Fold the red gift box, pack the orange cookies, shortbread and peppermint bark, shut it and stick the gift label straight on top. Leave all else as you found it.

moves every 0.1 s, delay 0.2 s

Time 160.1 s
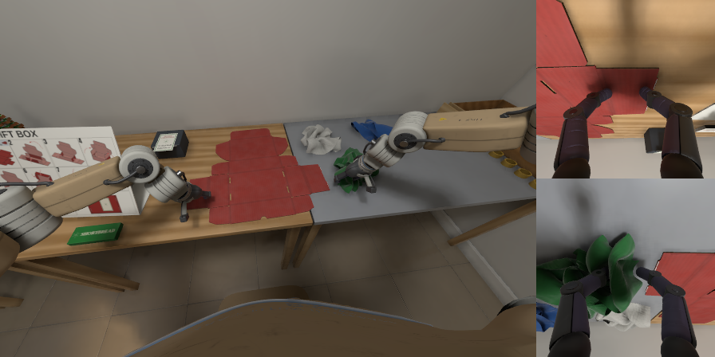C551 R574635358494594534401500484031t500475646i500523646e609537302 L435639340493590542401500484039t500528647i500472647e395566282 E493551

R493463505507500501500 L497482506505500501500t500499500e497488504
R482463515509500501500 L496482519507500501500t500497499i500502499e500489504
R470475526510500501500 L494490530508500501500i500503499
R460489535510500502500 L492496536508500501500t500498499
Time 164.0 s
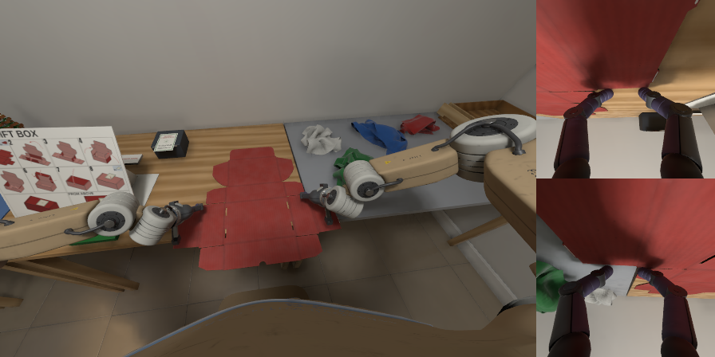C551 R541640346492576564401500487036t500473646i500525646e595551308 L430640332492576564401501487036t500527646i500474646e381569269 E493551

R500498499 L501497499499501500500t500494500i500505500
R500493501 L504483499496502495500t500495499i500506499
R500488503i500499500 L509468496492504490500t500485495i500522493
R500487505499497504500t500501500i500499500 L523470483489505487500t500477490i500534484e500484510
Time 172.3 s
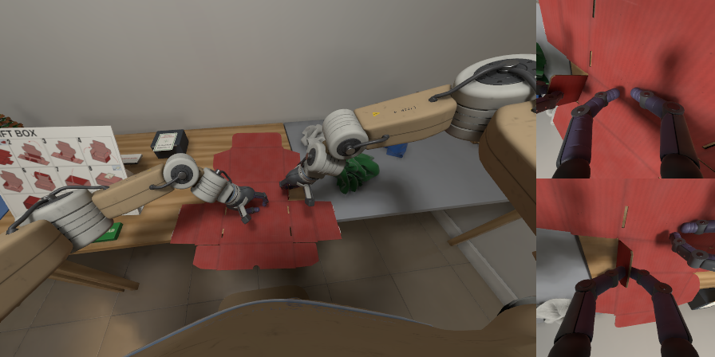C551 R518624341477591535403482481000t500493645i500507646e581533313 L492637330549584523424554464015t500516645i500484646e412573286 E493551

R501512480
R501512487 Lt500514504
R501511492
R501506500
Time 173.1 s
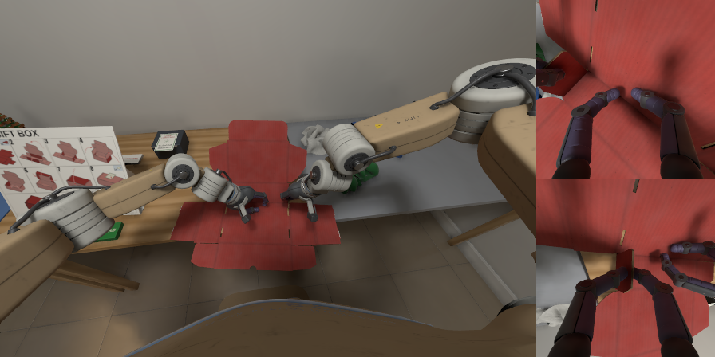C551 R518626334476590536404482481000t500496643i500508647e581534314 L492637331549584523424554464015t500516645i500484646e412573287 E493551

R497494522t500501499i500500501
R499488511500501505500t500499499i500502500 Lt500513504
R503477490498502513500t500497499i500504499
R511477466495503522500t500489500i500510498e563505482
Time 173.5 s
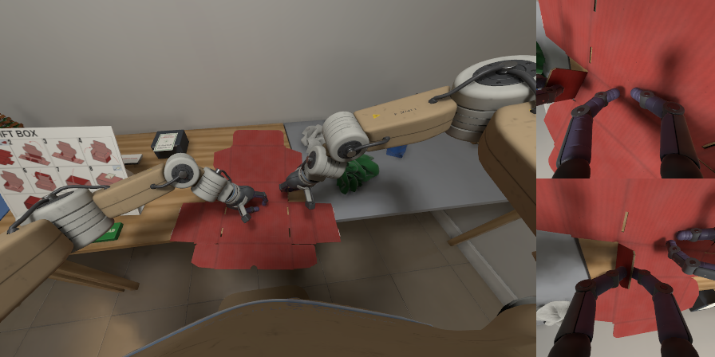C551 R517625341477591534403482481000t500494644i500509648e581533313 L492637331548584523424554464015t500515645i500484646e412573286 E493551

R519487449493504530500t500478502i500519499e586521465
R525499440492505534500t500481502i500516500
R528505437492506534500
R528507437492505534500 Lt500512504
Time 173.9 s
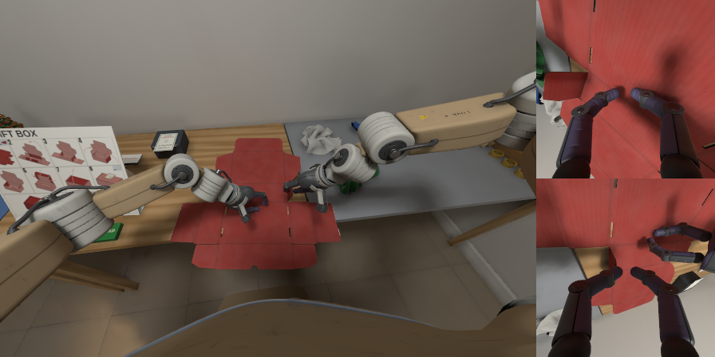C551 R520618331454583531411456487018t500484645i500518647e603535305 L492638331549584524424554464015t500515645i500484646e412573286 E493551

R529508437492505534500i500501500
R527511440493506533500
R525517440494506532500
R516528447496504525500
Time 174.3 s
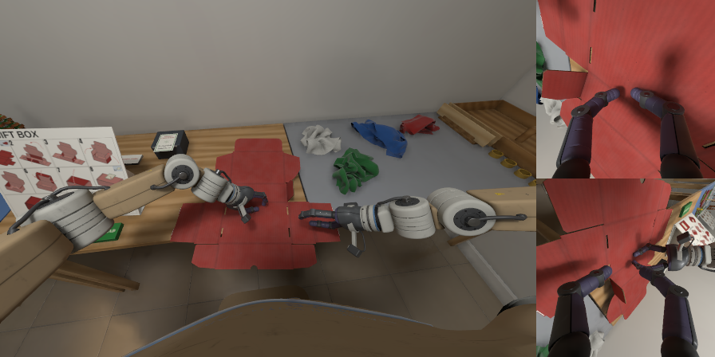C551 R530620306423558527440420500040t500472646i500528647e631551276 L492638331548584524424554464015t500516645i500484646e412573286 E493551

R502543457498502514500e487545496
R482549470e477555503
R465542485e469554508
R455526500 Lt500512505
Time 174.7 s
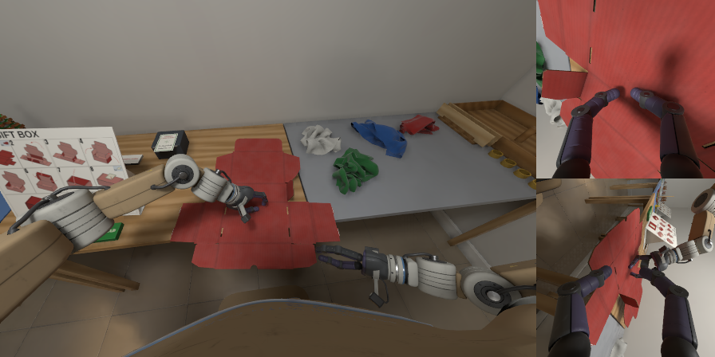C551 R536630286410531529470405509040t500472646i500528647e633563265 L492638331548584524424554464014t500515645i500484646e412573286 E493551

R451511512
R457500518
R466495520 Lt500513504
R479495515
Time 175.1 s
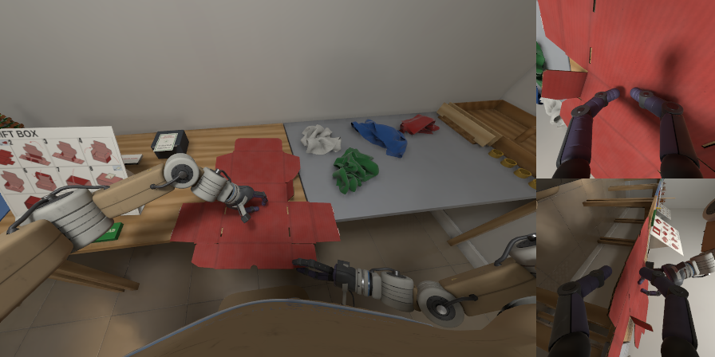C551 R520642284409530529472405509040t500472646i500528647e621581270 L492637331548584524424554464014t500515646i500484646e412573286 E493551

R491497507
R497498501500500500500
R499498500 Lt500513503
Rt500500501
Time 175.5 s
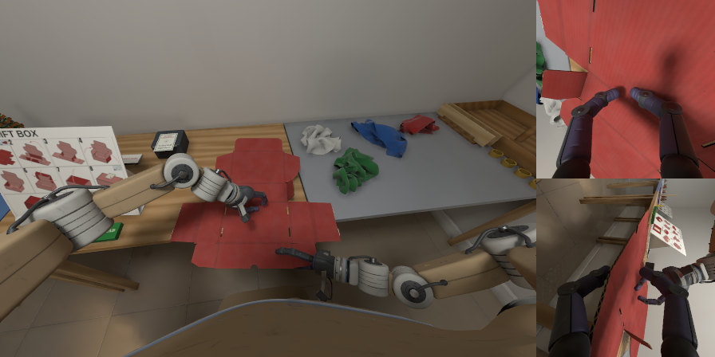C551 R510641290409531530471405509040t500472646i500528647e615583274 L492637331548584524424554464014t500515646i500484646e412573286 E493551

hold
Rt500499500i500495500
R499500500 Lt500513504
R499501500i500495500
Ri500495500
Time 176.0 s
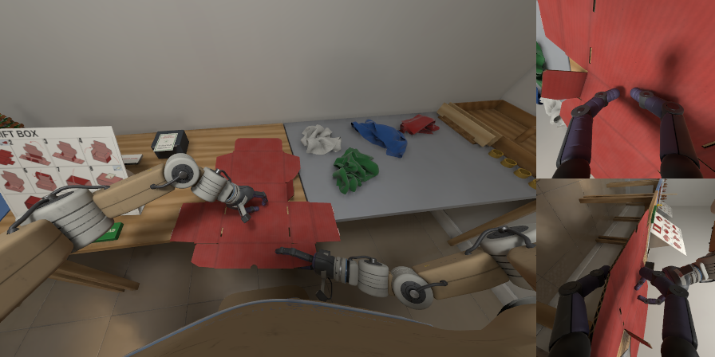C551 R510641291410530530471405509039t500471646i500528647e615584274 L492637331548584524424554464014t500515645i500484646e412573286 E493551

Ri500495500
Ri500495500
R500499500500498500500i500495500
R502499502500496500500i500495500 Lt500514504
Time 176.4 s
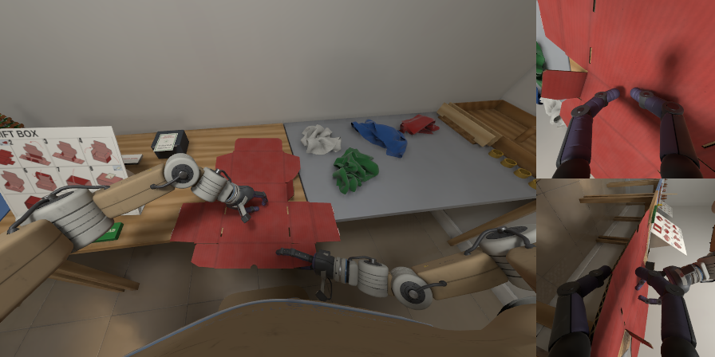C551 R510642291410530530471405510034t500471646i500521647e615584274 L492637331548584524424554464014t500515645i500484646e412573286 E493551

R505499504500494500500i500495500
R508499506500493500500i500495500
R509498507500492500500i500495500
R509498507501492500500i500494500
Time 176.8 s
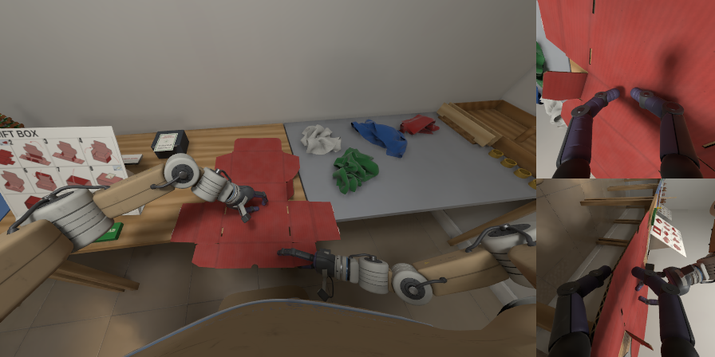C551 R511642291409530527471405509028t500471646i500516647e616582275 L492637331548584524424554464015t500515645i500484646e412573286 E493551

R507499505500493500500t500501500i500515500
hold
R501499501
hold
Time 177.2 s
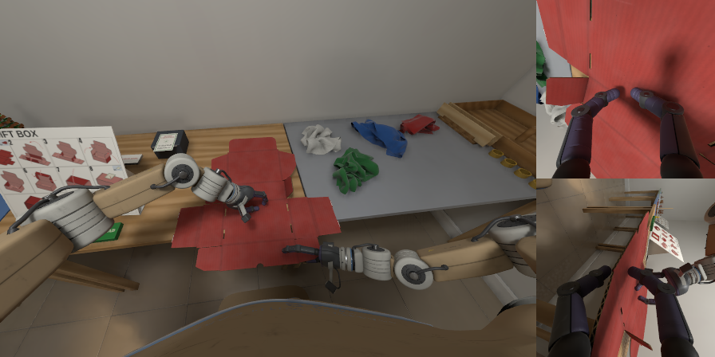C551 R515642293406530519471405506025t500471646i500512647e617578277 L492637331548584524424554464014t500515645i500484646e412573286 E493551

hold
hold
hold
hold
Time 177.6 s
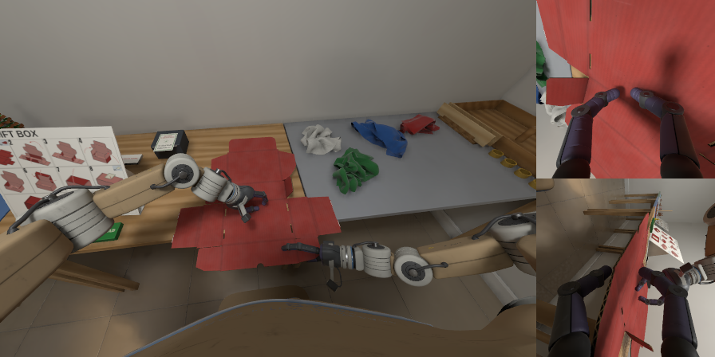C551 R515642294406530518471405506039t500472646i500527647e618578277 L492637331548584524424554464014t500515645i500484646e412573286 E493551

R488495489501508500500e495510495
R479491480501516500500
R483485480500513499500
R494479489
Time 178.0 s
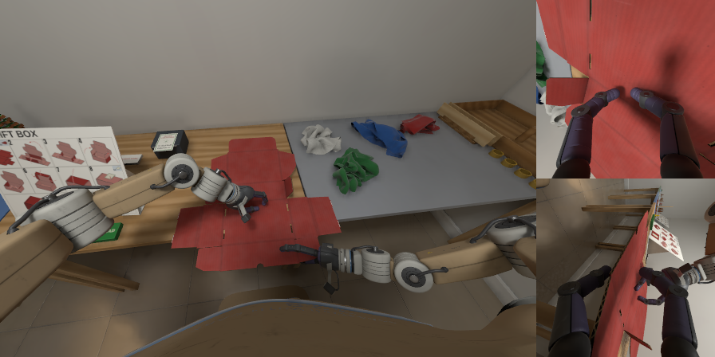C551 R512641291408529524471404507040t500472646i500528647e617579276 L492637331548584524424554464014t500515645i500484646e412573286 E493551

R499476497500501500500
R499475500
R499475504
R499476508500500500500
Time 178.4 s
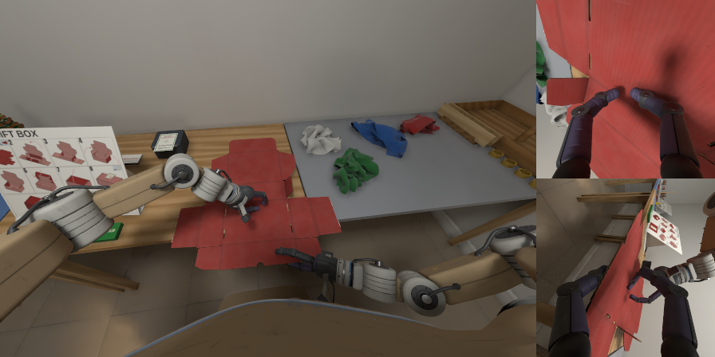C551 R510633288410530532471405510043t500469646i500528647e617582273 L492637331548584524424554464014t500515645i500484646e412573286 E493551

R497479512501499496500t500505499
R495479516503497492500t500506499 Lt500517505
R494482519504495489500t500507499
R494485521504494487500t500507499e495475528 Lt500520506
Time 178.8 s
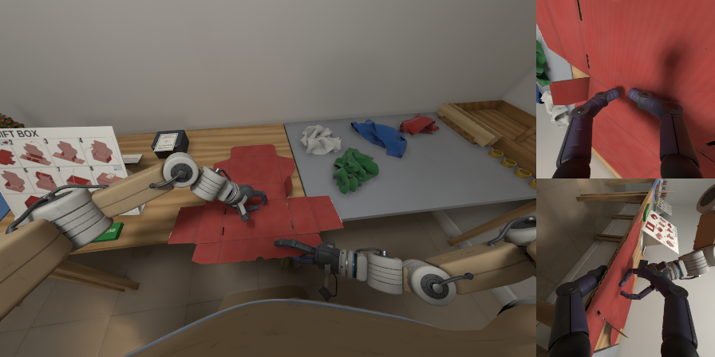C551 R509625292411534531468406509043t500468646i500528647e620577275 L492637332548584524424554464011t500512643i500484646e412573287 E493551

R493489524503494485500t500507499 Lt500521507
R492493526503494485500 Lt500523508
R493497528502494485500 Lt500524508
R494500530502494485500 Lt500525508
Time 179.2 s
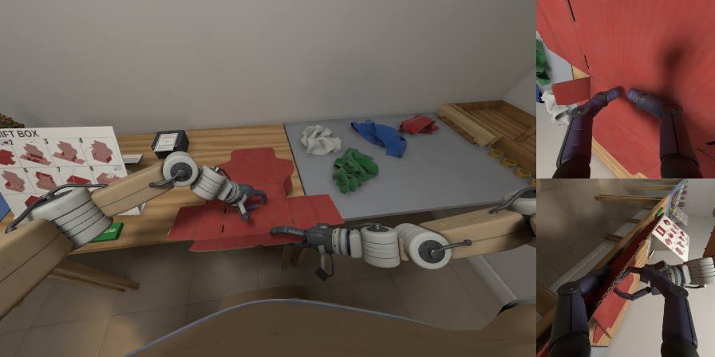C551 R507621299416548526451413503040t500471646i500528647e619568285 L491636332548584524424554464009t500510642i500484646e412573287 E493551

R493504530501495486500 Lt500526508
R491507531501495487500 Lt500527508
R490511529501495487500 Lt500528508
R491513526501496488500 Lt500529507
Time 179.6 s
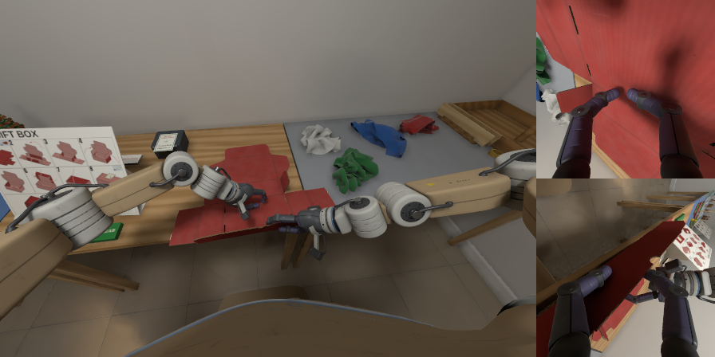C551 R505623307426564518434425499041t500470646i500528647e611558297 L491636333548584525424554464009t500510643i500484646e412573287 E493551

R494516519501497490500t500508499
R496517513501498493500t500505500e480497511
R497514511501499496500t500501500e488501506 Lt500521504
R499508507t500498501i500491498e494503502 Lt500520504
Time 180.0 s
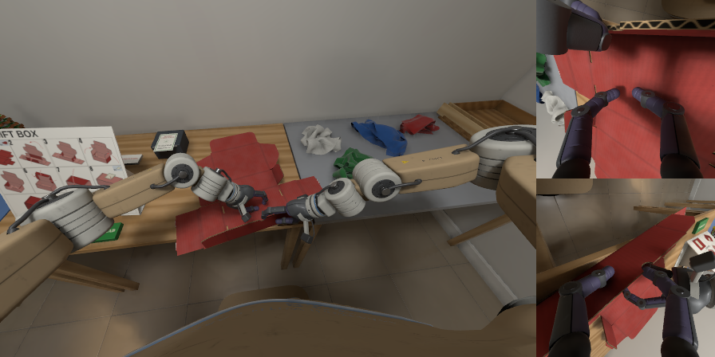C551 R503629315435575514424435496041t500477645i500534648e601553305 L492637332549584524424554465017t500518646i500484646e412573286 E493551

Rt500500501i500493498e497502501
R499500500t500490503i500497500 Lt500519504
R501489494502502504500t500488503 Lt500518504
R502477486502503509500t500486503
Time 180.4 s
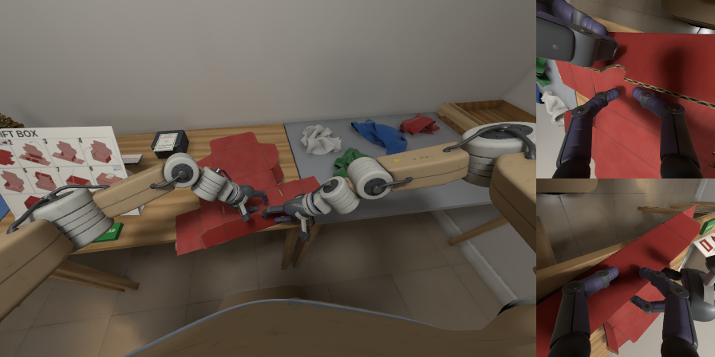C551 R503631316437576514423437495029t500482644i500528646e598553306 L492637332549584524424554465017t500518646i500484646e412573286 E493551

R505474476503505515500t500493501i500501500 Lt500517504
R508475472500507518500t500495500i500507500
R511469480487513515500t500485499i500518500 Lt500516504
R513462491472517512500t500470498i500528500
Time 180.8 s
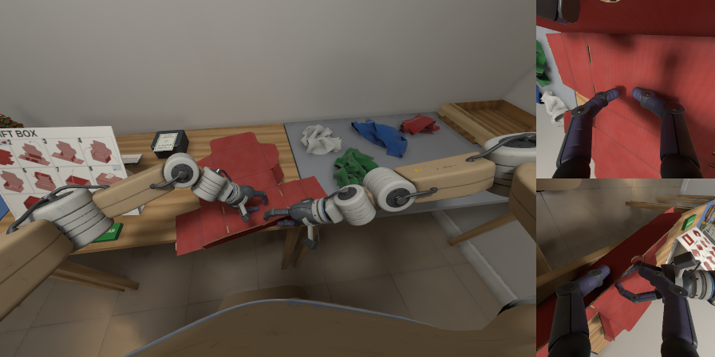C551 R504623309427566519432427497043t500468647i500528647e606555301 L492637331549584524424554465016t500517646i500484646e412573286 E493551

R516469504464518511500t500472498i500525500e521472489
R521482513461518510500t500486499 Lt500515504
R527497523460518510500t500499500
R530508530461518510500t500503501 Lt500514504
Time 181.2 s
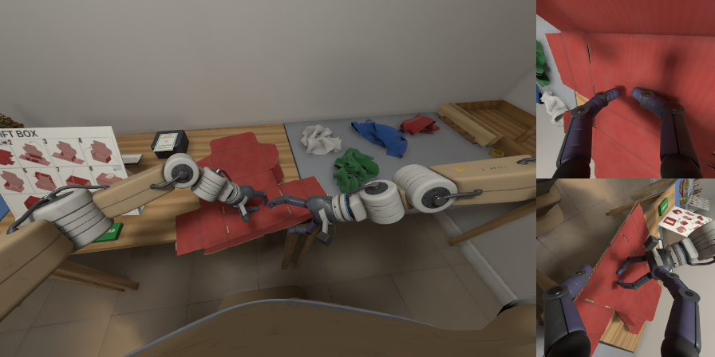C551 R510611307420559514450423540098t500439645i500554647e618551294 L492637331549584524424554465016t500517646i500484646e412573286 E493551

R532514533462518510500
R533515534462519510500
R533516534462519510500 Lt500514504
R529517534463517509500
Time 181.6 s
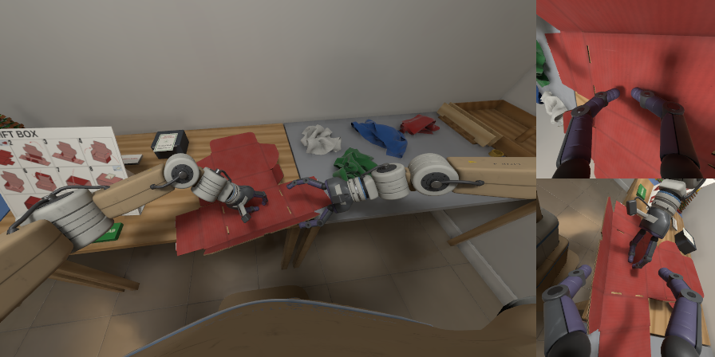C551 R523614320415552504476453585100t500441646i500558647e623549288 L492637331548584524424554464015t500516646i500484646e412573286 E493551

R521526538468515508500
R511534540476512506500 Lt500513503
R499536535488507503500
R491533528496503501500
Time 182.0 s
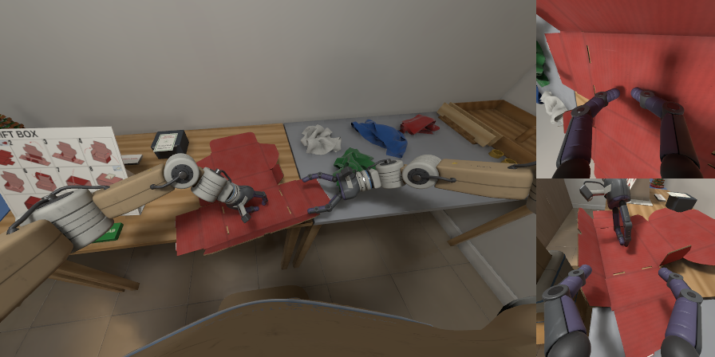C551 R533623335409542501500498600100t500441646i500558647e620556289 L492637331548584524424554464015t500516646i500484646e412573286 E493551

R491520515
hold
hold
R499498499
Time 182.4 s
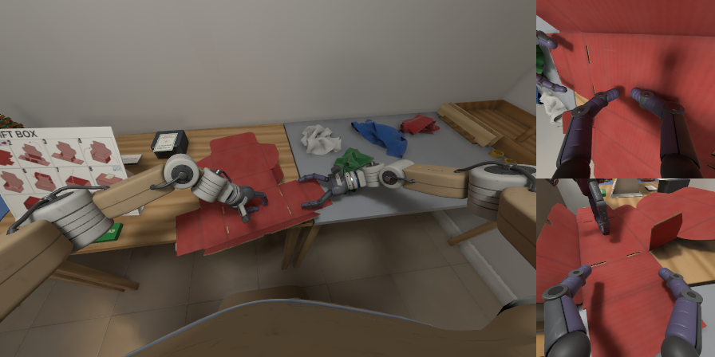C551 R532634344408540501504506600100t500441646i500558647e607567296 L492638331548584524424554464015t500515645i500484646e412573285 E493551

Rt500506500i500495500 L499501496t500520503i500493500
R499494500t500512500i500489500 L498486495501500502500t500525503i500490500
R499490499503500499500i500489500 L493471495503499505500t500526502
R499487502517497494500t500508500i500489500e510482501 L476467496507498510500t500519501
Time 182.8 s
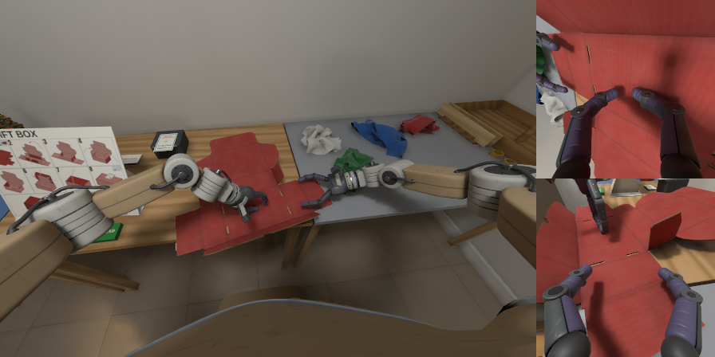C551 R532634345409540502504506600095t500444646i500556647e607567296 L492637331548584524424554464021t500519645i500481646e412573285 E493551

R500488505532494488500t500504500i500489500 L456474495510498515500t500495499
R501491509540491484500t500504500i500488500 L444485493512497518500t500487499e475473503
R502495512540490481500t500505500i500488500 L440491493512497519500t500486499e475462504
R503498516539488479500t500507500i500488500 L438495494511497520500e479453506
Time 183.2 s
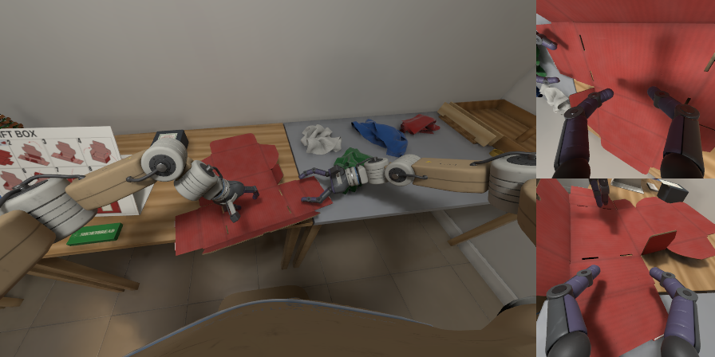C551 R532630347413548510498476597071t500454646i500542647e611560295 L480626329534588534417545468047t500538647i500474647e407567287 E493551

R503500518538487478500t500511500i500489500 L437497494510497520500e485453505
R503502517536486476500t500512500i500495500 L438500495509496520500e493463504
R502501516535485474500t500512500i500496500 L439504497509496520500e500469504
R502501515532484473500t500503499i500493498 L445512503508496520500e509482506
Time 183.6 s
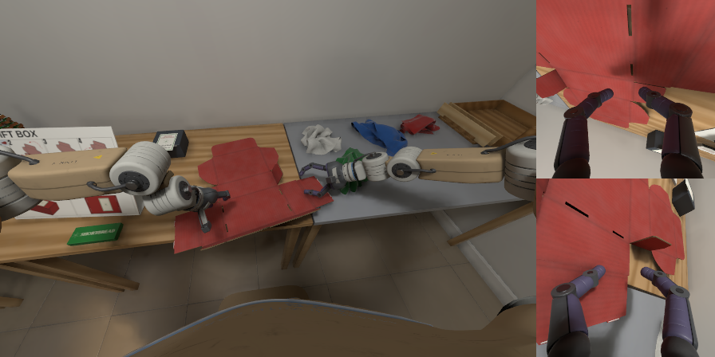C551 R534631354426562527469434568048t500464646i500529647e612552297 L455625327509587549408526470036t500527646i500474647e398551289 E493551

R501501515531482471500t500506498i500486496e486491511 L451518508508496520500e514500506
R501501514529481469500t500503499i500496499e484493511 L462519509506497515500e508511502
R501501512526481468500t500508499i500494499e483496511 L472516507504498510500e498515498
R501500511525480466500t500500501i500508502e479494513 L483509503e494512496
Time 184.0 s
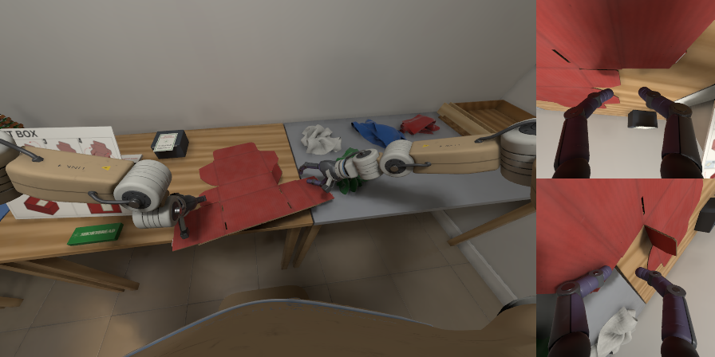C551 R535632361444571542431432524030t500473645i500520645e608547301 L433631330484579559406505467036t500527646i500474647e399543290 E493551

R500500510522480465500e478497512 L493503500
R500500509520480464500
R500501508516481466500i500503501e470499513
R501501508510488477500e479504508
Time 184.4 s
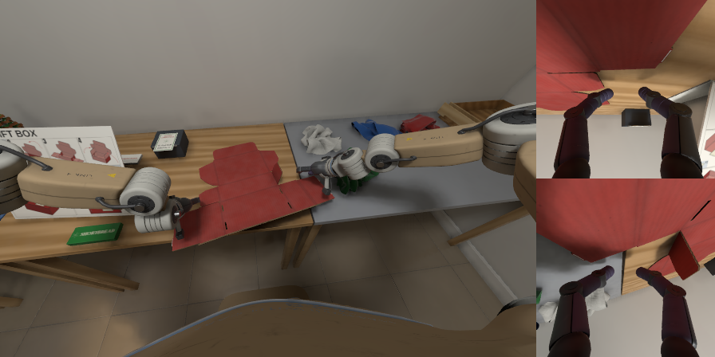C551 R537633367466576555406471482033t500474646i500524646e602545306 L427634332478577560406500466036t500527646i500474647e398548289 E493551

R501501506504496490500e488505504
R502500503
hold
hold
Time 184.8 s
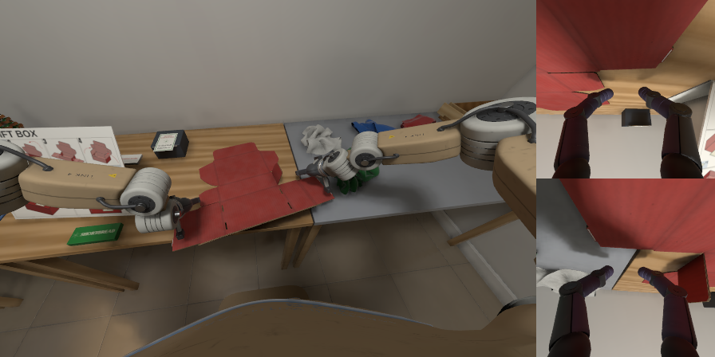C551 R538634370479577560406500466036t500474646i500526647e594545309 L427634332478577560406500466036t500527646i500474647e399548289 E493551

R500499499500500500500
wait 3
R500499498
L501499498
hold
hold
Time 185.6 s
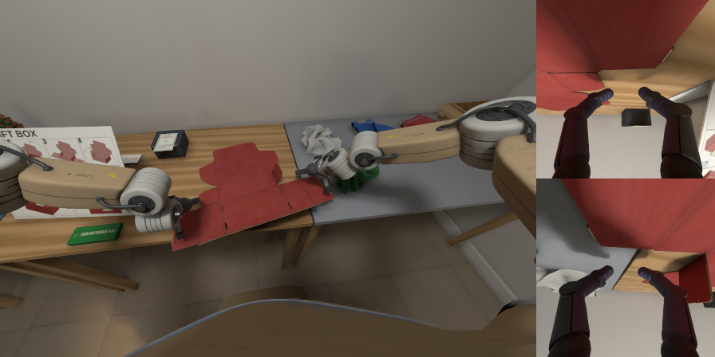C551 R538634370479577560406500466036t500474646i500526647e594545309 L427634332479577560406500466036t500527646i500474647e398548289 E493551

hold
R500509493 L499503498
R501518485500501500500 L498509497
R507515471500505500500 L499512494500501500500
R513505461500510500500 L501511491500502500500
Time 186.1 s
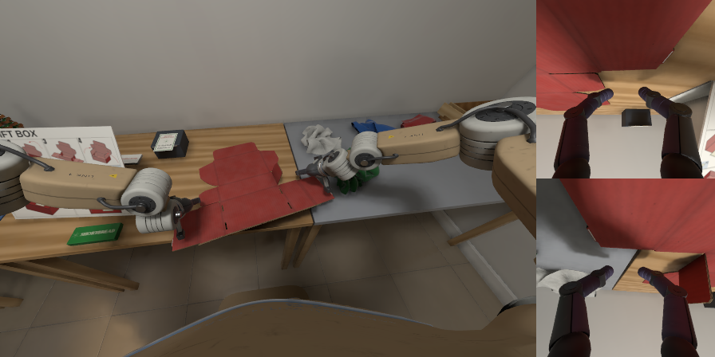C551 R538635370479577560406500467036t500474646i500526647e594546309 L427635331479577560406500466036t500527646i500474647e399548289 E493551

R515500456500512500500e511504495 L504506493500507500500
R514500458500511500500e507504496 L506502498500513500500
R512499467500509500500 L505499503500515500500e480491490
R509499475500507499500 L505499505500513500500t500499500e480495490
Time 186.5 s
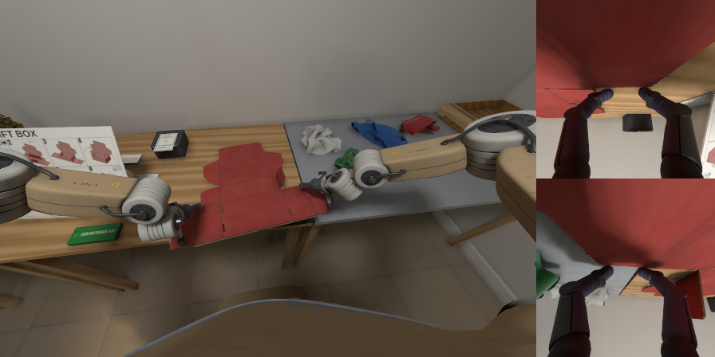C551 R542639356485577562403500477036t500474646i500526647e598549306 L428640329481577561405500470036t500527646i500474647e397551288 E493551

R505500486500504499500 L503499503500508499500e486498492
R501499494 L502499501500504499500
hold
hold
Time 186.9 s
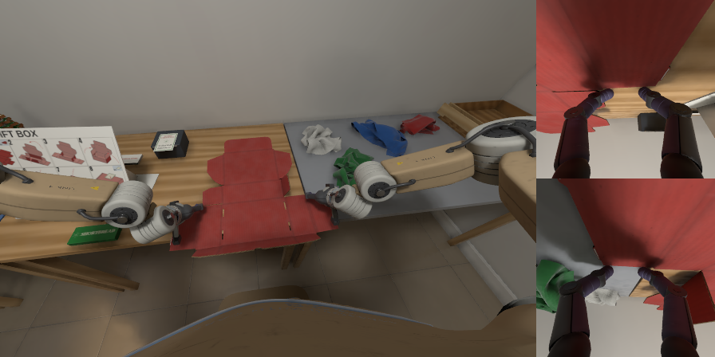C551 R546640346492577563401500487036t500474646i500526647e600551306 L430640331491577563401499486036t500527646i500475646e390549285 E493551

L500492501
L500484503499500498500t500494499i500505500
L506471504494498492500t500494500i500510500
L515465501487497485500i500505500
